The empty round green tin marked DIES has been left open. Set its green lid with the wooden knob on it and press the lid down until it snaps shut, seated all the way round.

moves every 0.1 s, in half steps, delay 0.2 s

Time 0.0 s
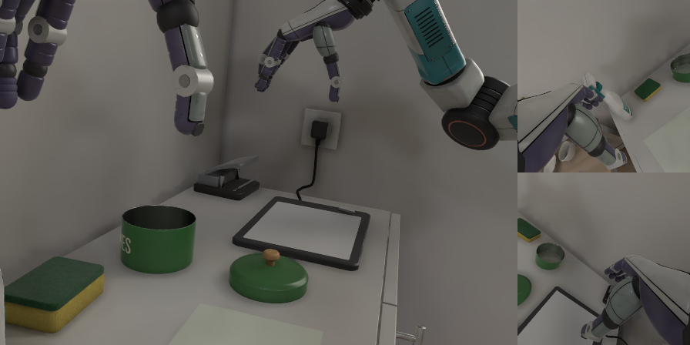C513 R515510431500600500404500529093t515490622i521603619m504605623r487605619l472601598e596513452 L477508319500600500596500471093t515510622i521397619m504395623r487394619l472398598e525500244

hold
R499504488t500504500i500497501m500496500r500496500l500498501
R497514468t500507500i500494502m500493500r500493500l500495503e493502495
R494524446t500510500i500491503m500490500r500490500l500493504e493498497
R493532430t500511500i500490503m500489500r500490500l500494503e484504491 L502498500
R492542418t500511500i500489502m500489500r500489500l501493503
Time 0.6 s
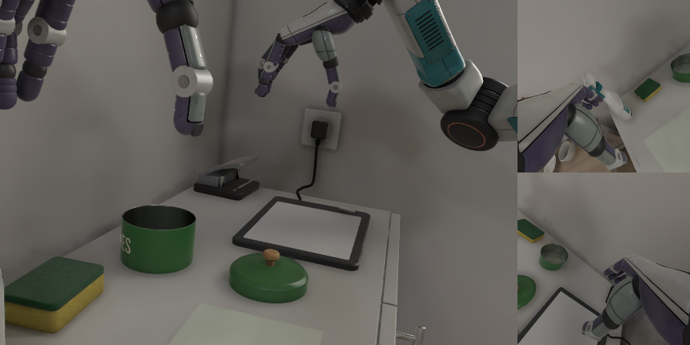C513 R515512426500600500404500529090t515495622i521599620m504600623r488600620l472598600e596514452 L477508319501600500596500471093t515510622i521397619m504395623r487394619l472398598e525500244

R491548412t500504500i500499500m500499500r500495500
R490552414t500511500i500495501m500498500r500495500l500495502
R492556416t500498500i500496500m500498500r500500499l500499500
R493564422t500501500m500495500r500497500l500498501
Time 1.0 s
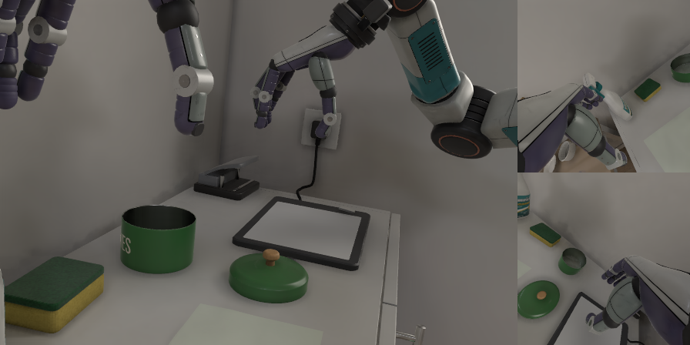C513 R513522408500600500404500529070t515505622i521591622m504591623r488590620l472591604e590517448 L477508319501600500596500471093t515510622i521397619m504395623r487394619l472398598e525500244

R493572428t500499500m500495500l500497501
R494570442t500503500
R496566462t501511499i500494500m500497499r500499500
R500554480t501522497i499488500m500494499
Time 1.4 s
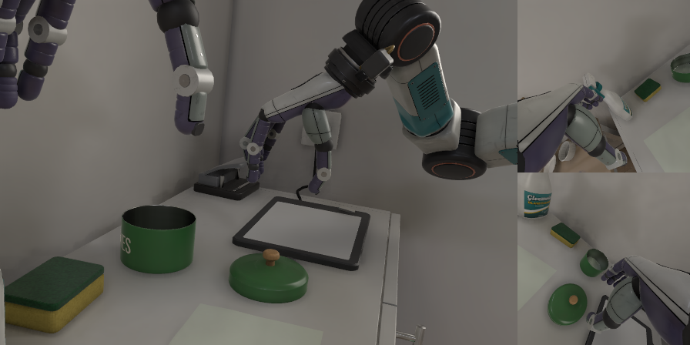C513 R511537391500600500404500529063t515508622i521585623m504587623r488587620l472588605e583526440 L477508319501600500596500471093t515510622i521397619m504395623r487394619l472398598e525500244

R500538490t500499500i500501500m499500500
R499522496m500502500
R500508500m500503501
Ri500503500
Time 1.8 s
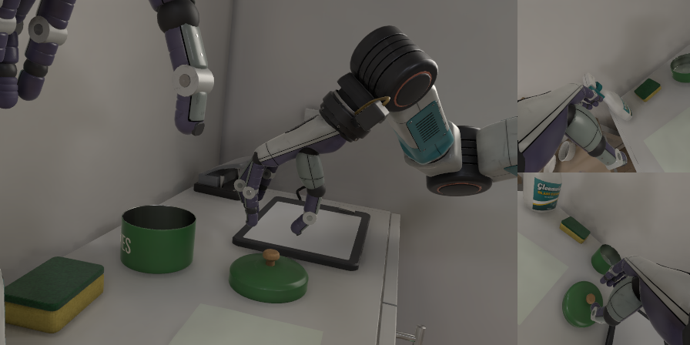C513 R510548387500600500404500529048t515519622i521580623m504583622r488586620l472587605e584533437 L477508319501600500596500471093t515510622i521397619m504395623r487394619l472398598e525500244

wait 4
R502498500
hold
hold
Rt500501500i500498500
R500508500t500504500i500495500m500496500r500496500l500497501e503498505
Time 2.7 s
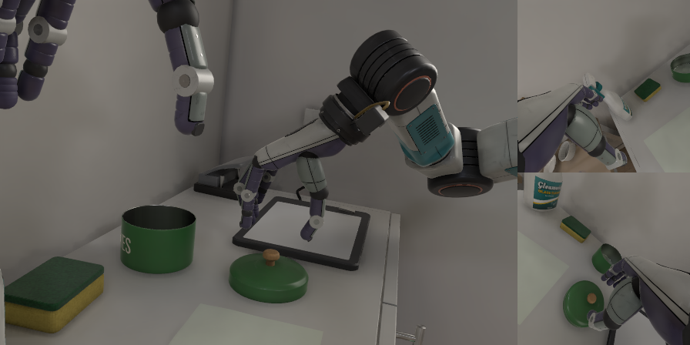C513 R510548387500600500404500529061t515510622i521585623m504585623r488586620l472587605e585533437 L477508319501600500596500471093t515510622i521397619m504395623r487394619l472398598e525500244

R500520500t500508500i500491500m500493500r500493500l500494502
R502530500t500510500i500494500m500490500r500490500l501491502
R502534500t500509500i500494500m500494500r500495500l501495501
R502530500i500495500m500494500r500495500l500495501
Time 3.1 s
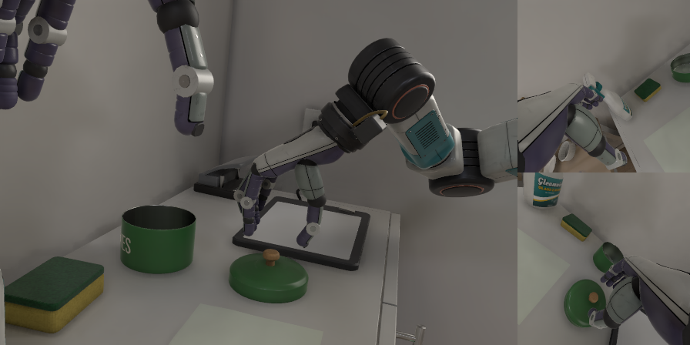C513 R510551387500600500404500529050t515515622i521579623m504581623r488581620l472582606e585533438 L477508319501600500596500471093t515510622i521397619m504395623r487394619l472398598e525500244

R500524500t500497499i500497500m500499499r500494500l500494501
R500516500t500493500i501500500m500498500r500499500l500499500
R500508500t500496500i500498500m500496500r500497500l500498500
Rt500502500i500496500m500495500r500495500l500496500
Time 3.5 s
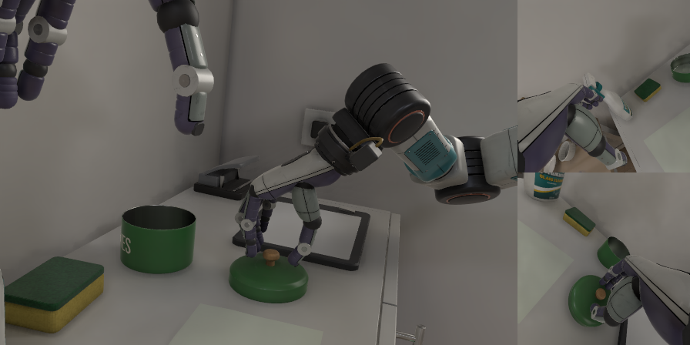C513 R510558387500600500404500529040t515520622i521574623m504575623r488574620l472575608e588536437 L477508319501600500596500471093t515510622i521397619m504395623r487394619l472398598e525500244

R502500500t500505500m500494500l500494500
Rt500506500i500496500m500494500r500494500l500493500
Rt500505500i500496500m500495500r500494500l500493500
Rt500505500i500496500m500495500r500494500l500494500
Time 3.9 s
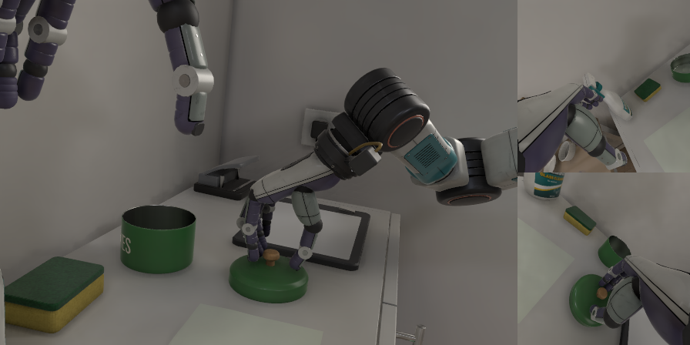C513 R510558387500600500404500529035t515520622i521571623m504569623r488569620l472571608e588537437 L477508319501600500596500471093t515510622i521397619m504395623r487394619l472398598e525500244

Rt500505500i500496500m500495500r500494500l500495500
Rt500505500i500496500m500495500r500494500l500496500
Rt500505500i500496500m500494500r500494500l500496500
Rt500506500i500495500m500494500r500494500l500496500
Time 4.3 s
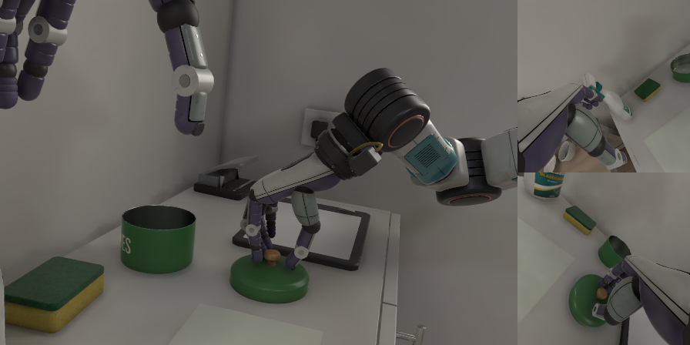C513 R510558387500600500404500529024t515525622i521566623m504563623r488562620l472563608e588537437 L477508319501600500596500471093t515510622i521397619m504395623r487394619l472398598e525500244

Rt500506500i500495499m500494500r500494500l500496500
Rt500501499i500496499m500499499r500494500l500496500
R500500500t500503499i499500500m500498499r500498500l501496500
Rt500509497i500498499m500497498
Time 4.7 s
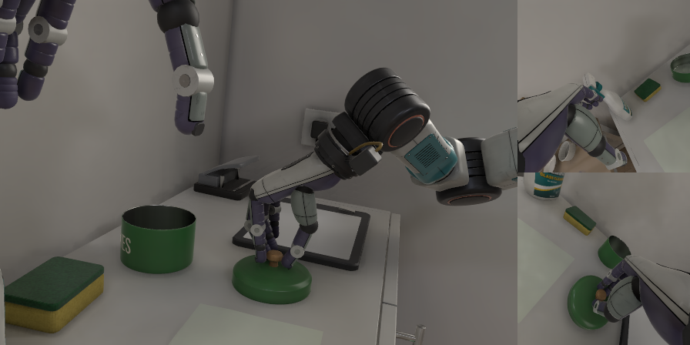C513 R510558387500600500404500529015t515529623i521561622m504558624r488555620l472558608e588537437 L477508319501600500596500471093t515510622i521397619m504395623r487394619l472398598e525500244

Rt501515496i500495499m500495498
R500498500t501518494i500492498m501494498
R500490500t501516495
R500478500i499491498m501493498
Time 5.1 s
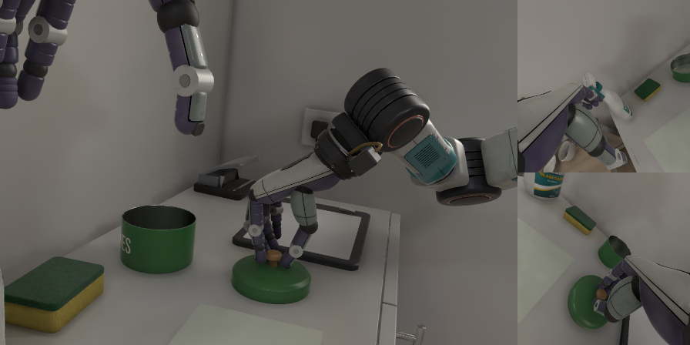C513 R510558387500600500404500529014t516531622i521561622m503558623r488553620l473555607e588537437 L477508319501600500596500471093t515510622i521397619m504395623r487394619l472398598e525500244

R498464500m500492497
R494452501
R480438504
R467432509
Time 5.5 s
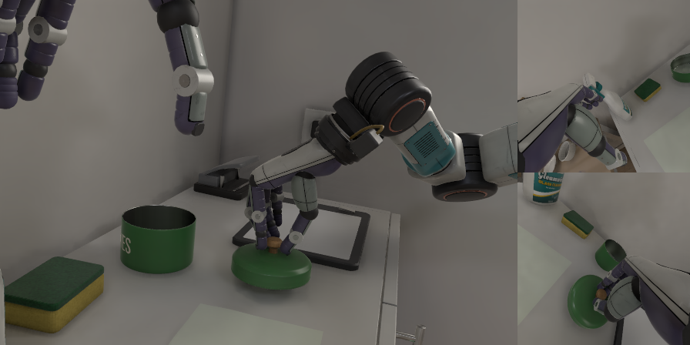C513 R510553387500600500404500529013t516531622i521561622m504558624r488553620l473555607e587535437 L477508319501600500596500471093t515510622i521397619m504395623r487394619l472398598e525500244

R450438513
R436450518e458460487
R427464520
R421476521
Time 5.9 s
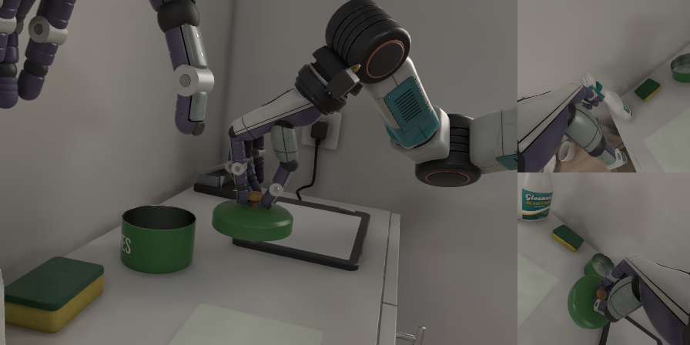C513 R501539389500600500404500529013t516531622i521560622m503557624r488553620l473555607e579528435 L477508319500600500596500471093t515510622i521397619m504395623r487394619l472398598e525500244

R421490521
R425500520
R436508518
R452512514
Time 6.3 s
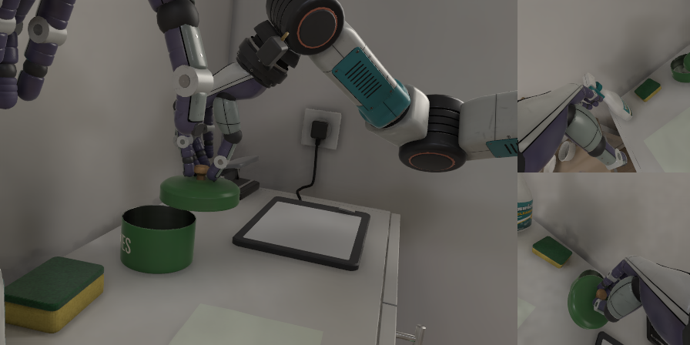C513 R483535394501600500404501529013t516531622i521560622m503557624r488553620l473555607e570522430 L477508319500600500596500471093t515510622i521397619m504395623r487394619l472398598e525500244

R469516509
R485518505
hold
R500502500
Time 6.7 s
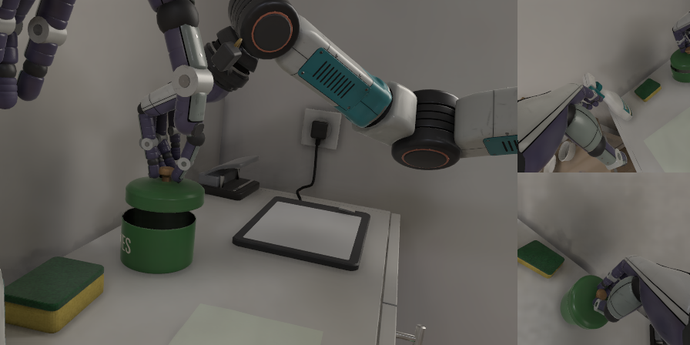C513 R473538397501600500404501529013t516531622i521560622m503557624r488553620l473555607e565520426 L477508319500600500596500471093t515510622i521397619m504395623r487394619l472398598e525500244

hold
hold
R498506500
R497510503t500515495
R497510503
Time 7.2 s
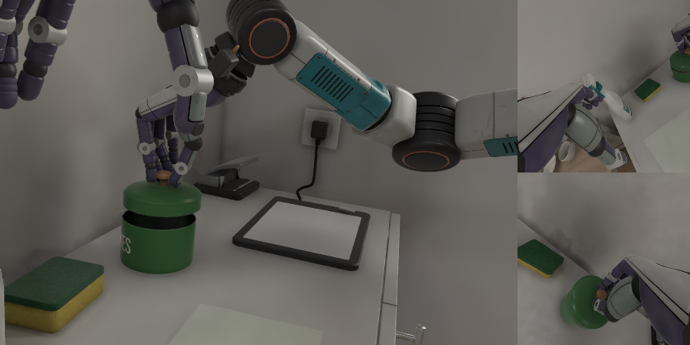C513 R473539397500600500404500529013t516531622i521560622m503557624r488553620l473555607e566521426 L477508319501600500596500471093t515510622i521397619m504395623r487394619l472398598e525500244

R498508500
R500512500
R502516500
R502516500
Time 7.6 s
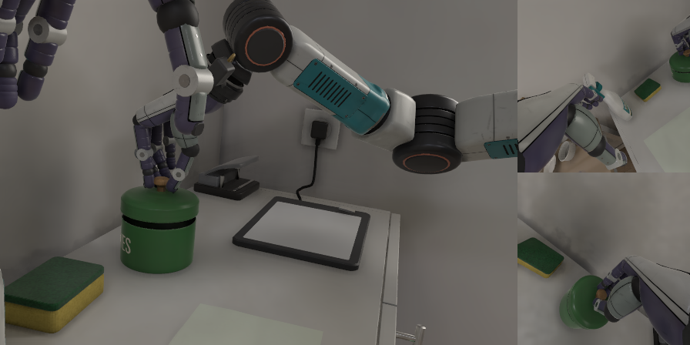C513 R472541398500600500404500529013t515531622i521560622m503557624r488553620l473555607e566522425 L477508319501600500596500471093t515510622i521397619m504395623r487394619l472398598e525500244

R500516500
R500516500
R502516500
R502514500
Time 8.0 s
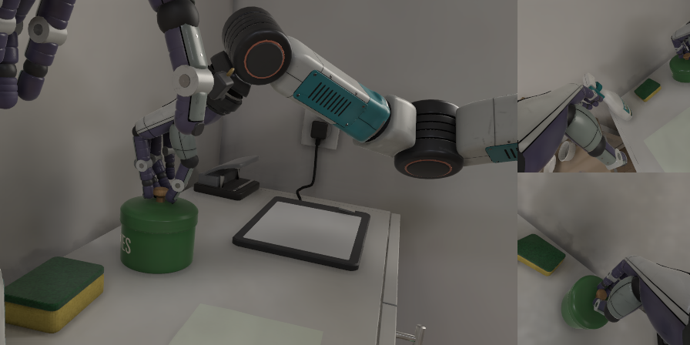C513 R472545398500600500404500529013t515531622i521560622m503557624r488553620l473555607e566524425 L477508319501600500596500471093t515510622i521397619m504395623r487394619l472398598e525500244

R502516500
R500516502
hold
hold
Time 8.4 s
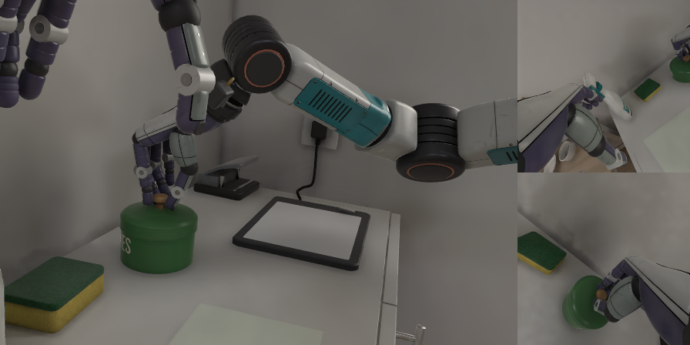C513 R472547397499600500404499529013t515531622i521560622m503557623r488553620l473555607e567525425 L477507319500600500596500471093t515510622i521397619m504395623r487394619l472398598e525500244

R502510500t500508498i500497499m501497499
R502506500t500501500i500501500m500501500
R502504500t500499500r500501500l500501500
Rm500501500e501496506
R500502500t500498500i500501500m500501500r500502500l500502500
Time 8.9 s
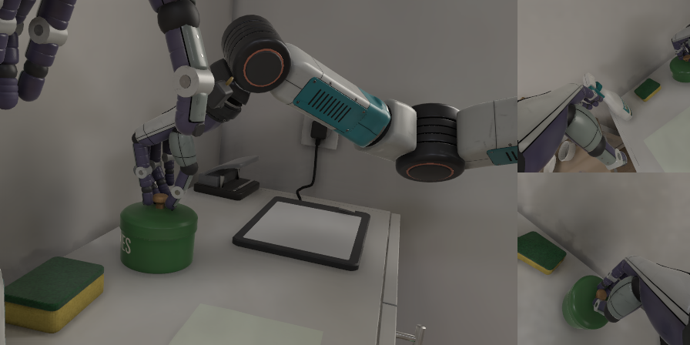C513 R472547398500600500404500529013t515531622i521561622m504557623r488553620l473555607e567525425 L477508319501600500596500471093t515510622i521397619m504395623r487394619l472398598e525500244

Rt500498500m500502500r500502500l500502500
R502496500t500494500i500505500m500506500r500506500l500507501
R502490500t500491500i500508501m500510500r500509500l500510500
R500480500t500490499i500510500m501515499r500512500l500513500
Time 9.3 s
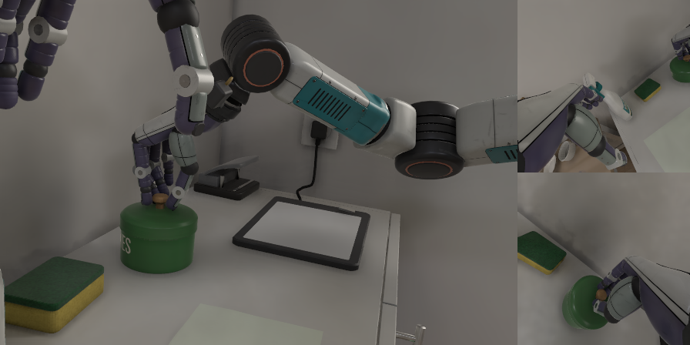C513 R472547397500600500404500529016t515529622i521562623m503558623r488555620l473557607e567524426 L477508319501600500596500471093t515510622i521397619m504395623r487394619l472398598e525500244

R500470500t500491500i500511500m501514500r500514500l499515499
R502458500t500492500i500511500m500513500r500516500l500511499
R508446498t500492500i500510500m500510500l500512498
R521436493t500495500r500510500l500509498
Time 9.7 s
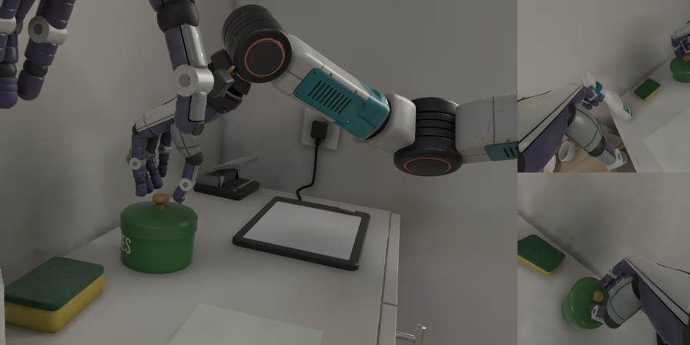C513 R472543397500600500404500529038t515519622i521572623m504573623r488568620l473571608e566522426 L477508319501600500596500471093t515510622i521397619m504395623r487394619l472398598e525500244

R537432490t500498500
R547444488
R550460485l501500500
R542472487
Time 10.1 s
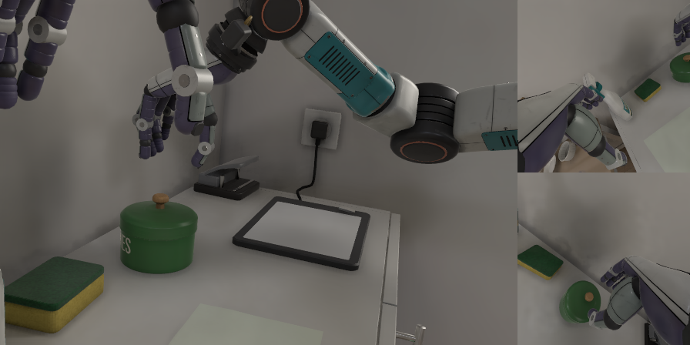C513 R477530396500600500404500529055t515512622i521582623m504583623r488582620l472583606e565517427 L477508319501600500596500471093t515510622i521397619m504395623r487394619l472398598e525500244

R532482489
R519492494
Rl499501500
hold
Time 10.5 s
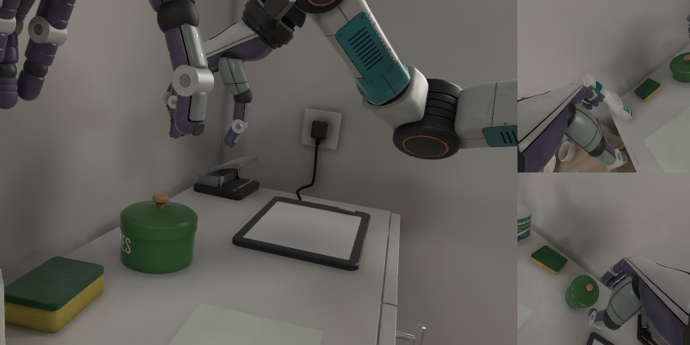C513 R486523393499600500404499529055t515513622i521582623m504583623r488583620l473583606e567516430 L477508319501600500596500471093t515510622i521397619m504395623r487394619l472398598e525500244

hold
hold
hold
hold
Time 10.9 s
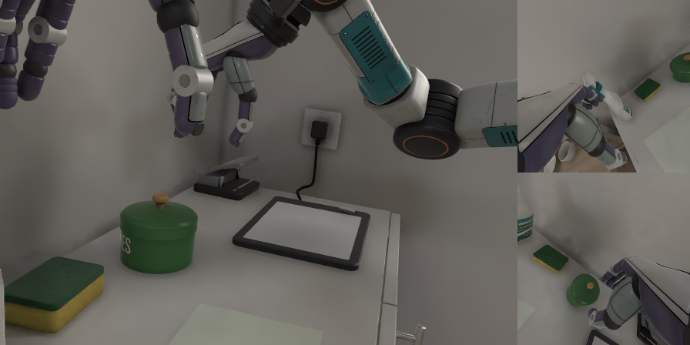C513 R487523393500600500404500529055t515513622i521582623m504583623r488583620l472584606e567516430 L477508319501600500596500471093t515510622i521397619m504395623r487394619l472398598e525500244

hold
hold
hold
hold
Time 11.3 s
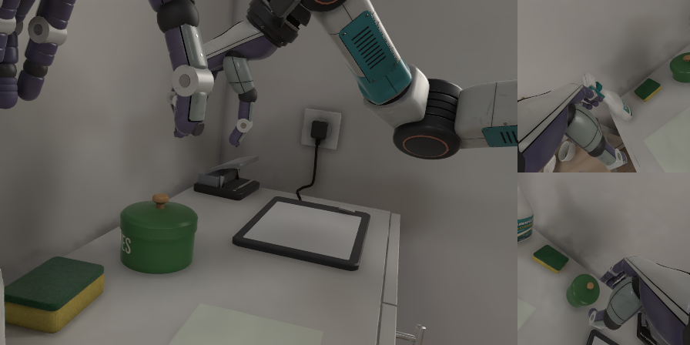C513 R487523393500600500404500529055t515513622i521582623m504583623r488583620l472584606e567516430 L477508319501600500596500471093t515510622i521397619m504395623r487394619l472398598e525500244

hold
hold
hold
hold
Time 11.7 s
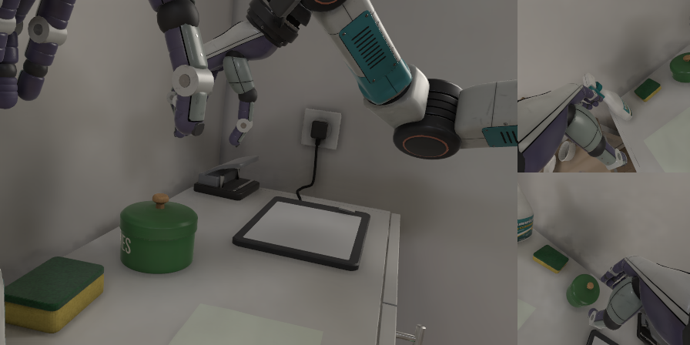C513 R487523393500600500404500529055t515513622i521582623m504583623r488583620l472584606e567516430 L477508319501600500596500471093t515510622i521397619m504395623r487394619l472398598e525500244

done
